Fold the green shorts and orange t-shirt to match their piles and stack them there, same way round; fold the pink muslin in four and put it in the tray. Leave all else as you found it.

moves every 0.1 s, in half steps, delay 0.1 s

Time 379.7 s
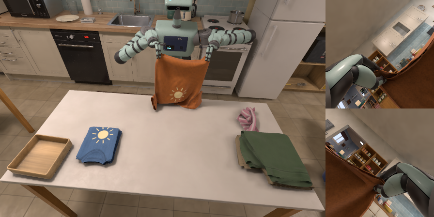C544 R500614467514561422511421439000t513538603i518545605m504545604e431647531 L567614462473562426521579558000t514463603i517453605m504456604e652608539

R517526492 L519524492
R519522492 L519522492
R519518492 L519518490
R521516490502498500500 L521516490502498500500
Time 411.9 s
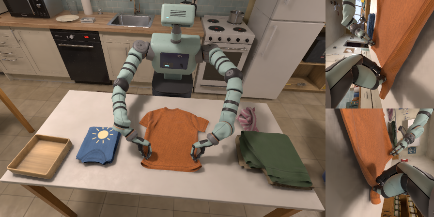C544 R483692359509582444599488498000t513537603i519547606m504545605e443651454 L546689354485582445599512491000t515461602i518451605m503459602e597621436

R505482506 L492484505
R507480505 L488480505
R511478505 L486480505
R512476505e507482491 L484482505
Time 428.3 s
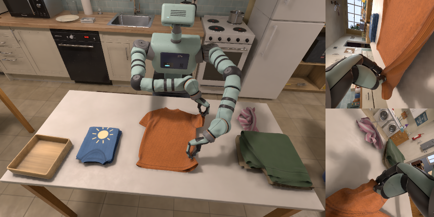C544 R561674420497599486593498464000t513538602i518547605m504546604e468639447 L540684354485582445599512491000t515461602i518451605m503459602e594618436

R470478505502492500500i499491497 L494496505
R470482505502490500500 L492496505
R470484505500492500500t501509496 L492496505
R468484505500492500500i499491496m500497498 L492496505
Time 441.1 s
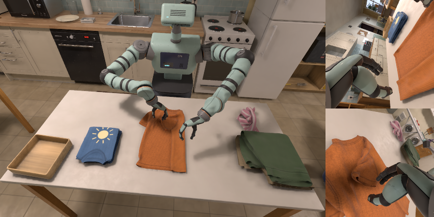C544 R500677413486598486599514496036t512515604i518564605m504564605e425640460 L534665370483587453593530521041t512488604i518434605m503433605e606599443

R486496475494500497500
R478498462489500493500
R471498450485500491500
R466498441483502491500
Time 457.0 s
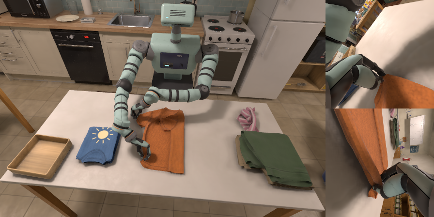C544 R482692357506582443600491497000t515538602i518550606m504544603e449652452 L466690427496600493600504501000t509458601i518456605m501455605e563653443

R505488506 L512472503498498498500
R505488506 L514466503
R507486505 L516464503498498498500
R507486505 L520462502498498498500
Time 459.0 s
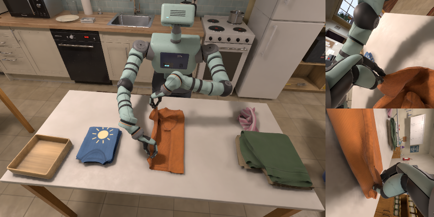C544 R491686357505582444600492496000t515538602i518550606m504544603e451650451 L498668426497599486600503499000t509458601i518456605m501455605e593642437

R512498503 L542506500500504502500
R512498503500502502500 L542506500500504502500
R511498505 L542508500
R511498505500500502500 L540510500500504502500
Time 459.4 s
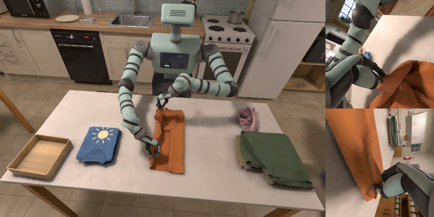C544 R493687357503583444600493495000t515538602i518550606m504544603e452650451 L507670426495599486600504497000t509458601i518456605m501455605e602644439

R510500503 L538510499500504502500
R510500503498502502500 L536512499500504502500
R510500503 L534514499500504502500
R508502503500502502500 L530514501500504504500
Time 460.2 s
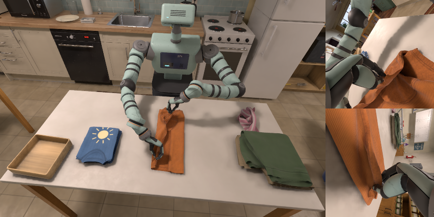C544 R497689356498582443600497492000t515538602i518550606m504544603e454651451 L521678425489599487599510491000t509458601i518456605m501455605e617652447

R508506503500502504500 L524530500501506506500
R506506503498504504500 L522532500500504504500
R504506504 L518532500500504504500e512532523
R505506506500502502500 L514528501500504504500
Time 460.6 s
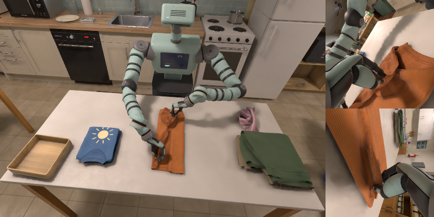C544 R499691356495582443600500490000t515538602i518550606m504544603e456651451 L526686424484598488598514487000t509458601i518456605m501455605e621658452

R505504506 L510522501
R502502504 L508514501500502502500
hold
hold
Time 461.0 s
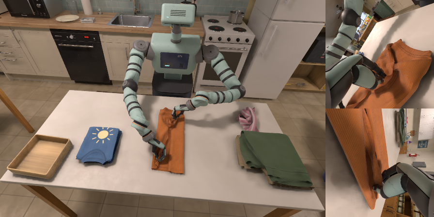C544 R500693356494582443599501490000t515538602i518550606m504544603e457651451 L527689424482598489598516485000t509458601i518456605m501455605e622661455

hold
hold
L498498502
R496496504 L496498502
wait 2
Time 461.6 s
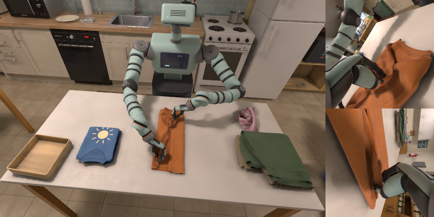C544 R499693356494582443599501490000t515538602i518550606m504544603e457651451 L527689424482598489598516485000t509458601i518456605m501455605e622661454

R500496504 L500498502
R504496504 L502498502
R509496505 L506498501
R511496505e506494495 L508498501
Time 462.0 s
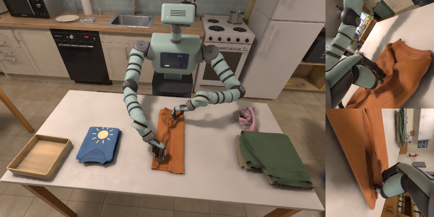C544 R500693356494582443599501490000t515538602i518550606m504544603e457651451 L528690424482598489598516485000t509458601i518456605m501455605e622661455

R511496505e508494495 L508500503
R512496505e512496497 L508500503
R514496505498500500500e516496499 L506498503
R511496505 L506498503
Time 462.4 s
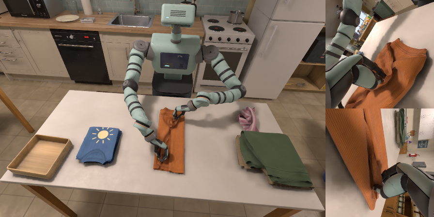C544 R503693356494582443599501490000t515538602i518550606m504544603e458651450 L530690424482598489598516485000t509458601i518456605m501455605e624661456

R507496505 L504498502
R504498504 L504500502
R502496504
hold
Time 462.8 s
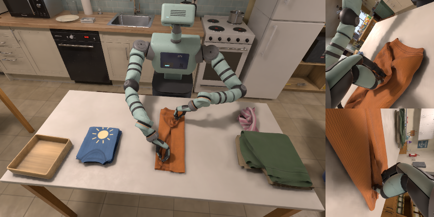C544 R504693356494582443599501490000t515538602i518550606m504544603e459650450 L531690424482598489598516485000t509458601i518456605m501455605e625661456

hold
L498496502
Li498520489
R502498504t501518491i498481492m500495498 L502498502500500498500t506485492i499515493m503508496
R504498504500498498500t498503499i499492497m499502500 L504498502500500496500t505500500i499504498m503503498
R506496503500496496500t497490502i498502499m499508501 L506498501500500496500t504515503i500493500m502494500
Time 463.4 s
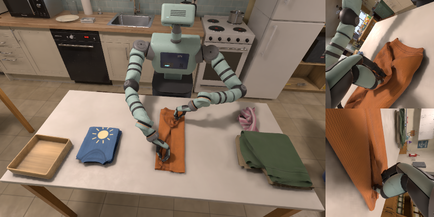C544 R505693356494582443599500490000t516538602i522549605m504544604e460650450 L531691424483598489598515485000t508458601i517456605m501454605e625660456

R507496505499496494500i496501500m499506502 L506498501500498496500t505512504i501496500m502498500
R505496506497496494500t498484502i497507500m500511502 L506496501497498492500t506520505i501489501m502492500
R505496506495496492500t499492501i499504500m500504501 L506496501497498488500t503510502i500495501m501496500
R507494505495494490500t500491501i499508500m500507500 L506496501499498488500t500509500i500492500m500492500
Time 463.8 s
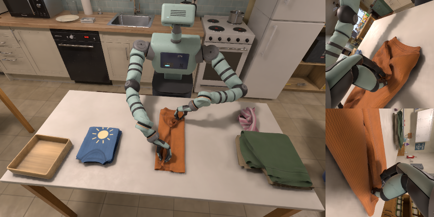C544 R506693356499581442600496493015t513526604i518553605m503554606e460652450 L533691424488598487598510486012t513473605i518448605m504448605e625658455

R507494505495494490500t500499500i500502500m500501499 L504496502499498488500t499501499i500499500m500499500
R507496505497494490500t500494500i500506500m500506500 L506494501499498486500t499505500i500494500m500494500
R507494505497492490500t500493500i500507500m500507500 L506494501499498486500t499507500i500492500m500492500
R509494507495492490500 L508496501499498488500
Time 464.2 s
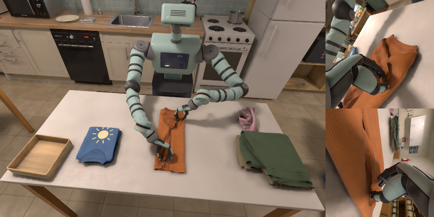C544 R508693356508579440599489498025t512520605i517558605m503558605e461653451 L534690424498599487599500488023t513479604i518443605m504443605e624654453

R511496507495494492500 L512496503497500488500t500505500
R515496507495494492500 L514494503497500486500
R517494507495494490500 L514494503499498486500
R515492507495492490500 L514492503499498488500
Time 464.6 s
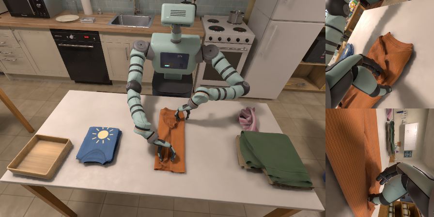C544 R512693356516577438598482504036t512515605i517564605m503563605e464654451 L538690424508599485599490488036t512485604i518436605m504437605e624651451

R511490507495492492500 L512490503499498488500
L506492501
R501494506500500498500
hold
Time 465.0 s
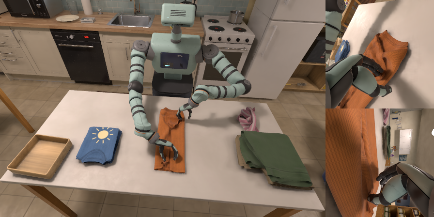C544 R514692357522574437597478508036t512515605i517564605m503564605e465654451 L540689424514598485598484490036t512485605i518436605m504436605e624648450

hold
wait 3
R499482508 L500486502
R499468510 L500476504
R495454512 L502466504
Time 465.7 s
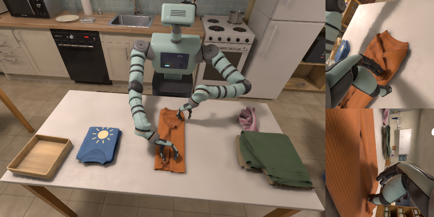C544 R514690357522574437597478508036t512515605i517564605m503564605e463654451 L540687424514598485598484490036t512485605i518436605m504436605e625647450

R491448515t500498500i500502500m500502500 L504460502t500503500i500498500m500497500
R490450519504504500500t500496500i500504500m500504500 L508458501500496502500t500504500i500496500m500496500
R486454521508508499500 L512462501500490504500
R480458522512510499500 L516464497499484506500
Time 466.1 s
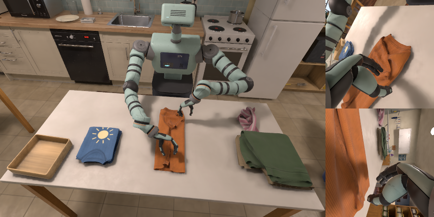C544 R512680360521576438597478505041t512513605i517566605m503566605e454654452 L542679424513598485599485492041t512487605i518434605m504434605e627641450

R474462522516512499500 L518466494499482508500
R464466523516514499500e456480504 L521470492499482510500
R456468526516514499500 L527470487499482510500
R448470527516514499500 L531472483501480510500
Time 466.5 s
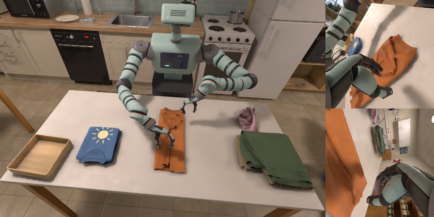C544 R505673364515582445597478493044t512511605i517567605m503567605e443650454 L546673422509599485600492505043t512489605i518433605m504433605e633638454

R440474528518514498500 L532474481501480510500
R432478528518514498500 L536478479499482508500
R428482531516514499500 L540482478499482508500
R428486529516512499500 L540486476499482508500
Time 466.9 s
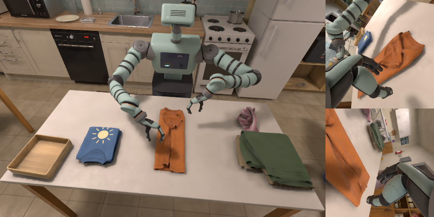C544 R492668371510588454595478479044t512511605i517567605m503567605e431647458 L554668417504599486598499520043t512489605i518433605m504433605e640635460

R432488526514510499500 L538490478499484508500
R444494523510508499500 L531494483499488506500
R459496518508506499500 L523496488500492504500
R477496510 L511498493
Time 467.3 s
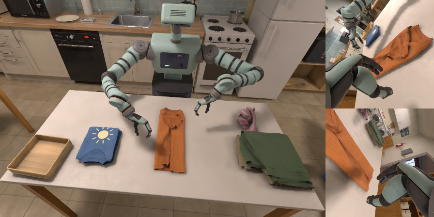C544 R478667376508592461593480470044t512511605i517567605m503567605e423645463 L561667412499599486595505530043t512489605i518433605m504432605e644635465

R492498503502502500500 L504496498500498500500
L500496502
hold
R500496504
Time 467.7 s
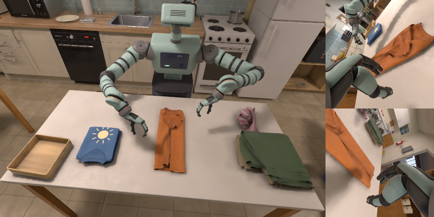C544 R476667376507593463593480469044t512511605i517567605m503567605e423645463 L562667412499599487595505532043t512489605i518433605m504432605e644634465

hold
B496500500
B485500500
L501496506498500500500 B470500500
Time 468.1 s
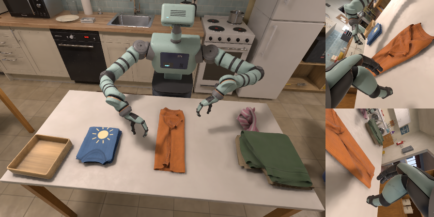C544 R477668378507593464593480469044t512511605i517567605m503567605e423645466 L562667413499599487595505532043t512489605i518433605m504432605e644634468

B457500500
B449500500
B447500500
B452500500
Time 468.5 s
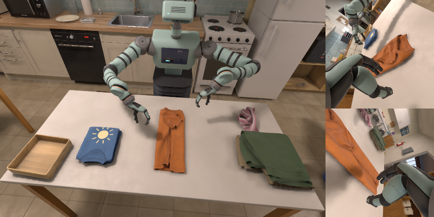C544 R479666401507592462593480469044t512511605i517567605m503567605e424645487 L564666437499599485595505531043t512489605i518433605m504432605e647634489

B463500500
B478500500
L497502492
hold
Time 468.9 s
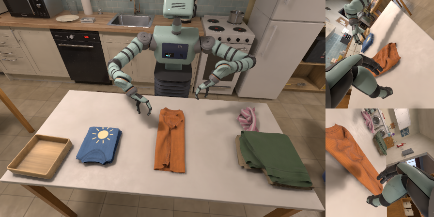C544 R480666411507592463593480469044t512511605i517567605m503567605e426645497 L565666447499599486595505532043t512489605i518433605m504432605e647635499

hold
hold
hold
hold
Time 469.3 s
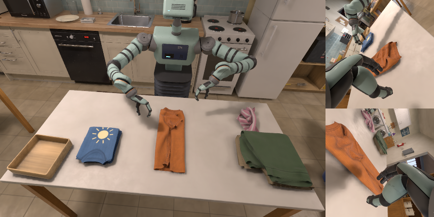C544 R479666410507593463593480469044t512511605i517567605m503567605e425645497 L565667446499599486595505532043t512489605i518433605m504432605e647634499

hold
hold
hold
hold
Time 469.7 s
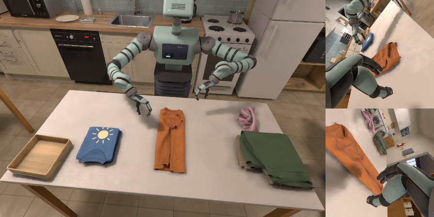C544 R479667410507593463593480469044t512511605i517567605m503567605e426645497 L565667446499599486595505532043t512489605i518433605m504432605e647635499

R501496512502504500500t500499500i500501500m500501500 L494496505500496500500t500501500i500499500m500499500
R504496522504510498500 L488496503500492502500
R507498530508516497500 L480498502502486502500
R509500535510520495500 L474500502502482502500
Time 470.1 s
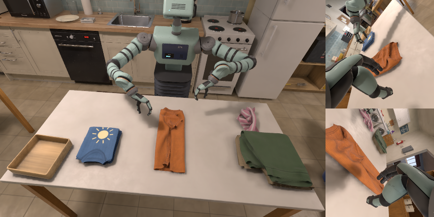C544 R480667414506594466590480462045t512510605i517568605m503568605e423645499 L563667446499599487593506538045t512489605i518432605m504432605e646635498

R514502541512524495500 L472502503502478504500
R518504545514526495500 L468504501504476504500
R522504544514526495500 L468506501504476504500
R522506542514526495500 L468508503502476504500
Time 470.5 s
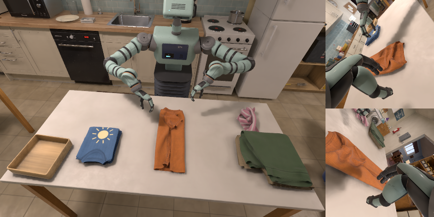C544 R484668423504596473580481443045t512510605i517568605m503568605e418643503 L556668446499599490584506553045t512489605i518432605m504432605e642636493

R526510542514528495500 L468510503502476504500
R526512540514528495500 L468512503502476504500
R528512540514526495500 L468512503502476504500
R530514537514526495500 L468514503502476504500
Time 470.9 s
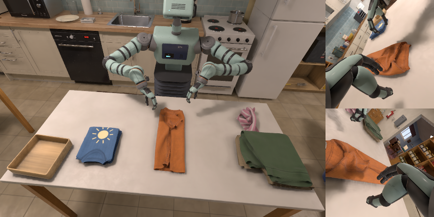C544 R490671432502598483566485426045t512510605i517568605m503568605e417643504 L549672446498600492573507568045t512489605i518432605m504432605e637639489

R532516537514528495500 L470516503504476504500
R533518535514528495500 L470518501504476504500
R535520535510528495500 L468522503500476504500
R537526535506528497500 L468526503498476504500
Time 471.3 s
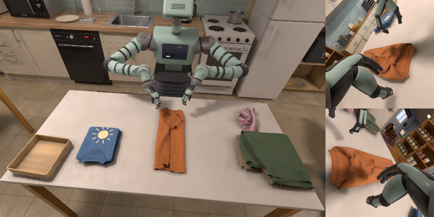C544 R497676440503600491548490413045t512510605i517568605m503568605e420644501 L542676446496600494559507581045t512489605i518432605m504432605e630643484

R537530531502526498500 L472530505498476502500
R537534527502524500500 L476534504498478500500
R530530521500518500500 L480528504498484500500
R521520514500512500500 L486520503498488502500
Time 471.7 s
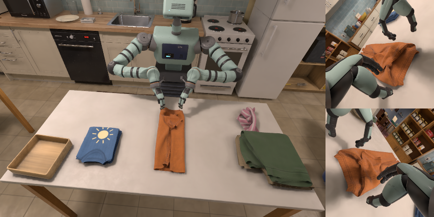C544 R504684445503600492532491406045t512510605i517568605m503568605e426650498 L536684446496600492545508589045t512489605i518432605m504432605e622649482

R511508509500506500500 L494510503
L498502502500498500500
hold
R500498502 L500496502
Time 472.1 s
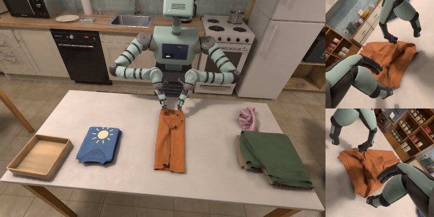C544 R506685446502600492529491405045t512510605i517568605m503568605e428651498 L536685446496600492542509590045t512489605i518432605m504432605e621651482

hold
hold
R502498500
L502498502
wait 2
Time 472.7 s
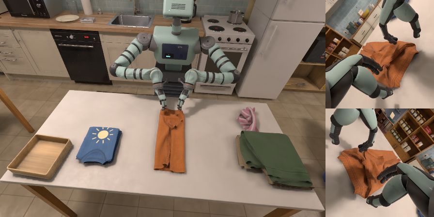C544 R506686446502600492529491405045t512510605i517568605m503568605e428652498 L536685446496600492542509590045t512489605i518432605m504432605e621651482

hold
R500500502 L500500502
R500506502 L500506502
R500512500 L500512500
R500516500 L502516500
